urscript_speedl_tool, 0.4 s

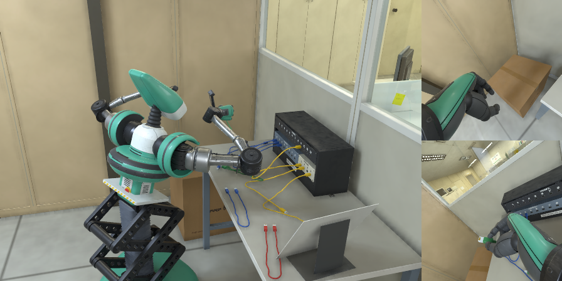R 65 695 1951, -17 31 93, 98 -2 19, 1, tips 14 35 124, 16 57 126, 6 45 63, -10 43 56, -22 41 51. L -231 815 2200, 22 98 -2, -10 0 -100, 14, tips 15 -27 124, 15 -68 126, 6 -43 74, -10 -40 66, -21 -39 59. Base. Camera 1776, 0 41 91, 100 0 0

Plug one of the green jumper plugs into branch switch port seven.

speedl(in_tool([0.013, 0.064, -0.034, -0.07, 0.05, 0.04]), a=5) # right
rq_move(255) # right
set_thumb([0.000, 0.000, 0.000]) # right
set_index([0.000, 0.000, 0.000]) # right
set_middle([0.000, 0.000, 0.000]) # right
set_ring([0.000, 0.000, 0.000]) # right
set_little([0.000, 0.000, 0.000]) # right
speedl(in_tool([0.000, 0.000, 0.000, 0.00, 0.00, 0.00]), a=5) # left
rq_move(218) # left
set_thumb([0.000, 0.000, 0.000]) # left
set_index([0.000, 0.000, 0.000]) # left
set_middle([0.000, 0.000, 0.000]) # left
set_ring([0.000, 0.000, 0.000]) # left
set_little([0.000, 0.000, 0.000]) # left
set_base([0.000, 0.000, 0.000])
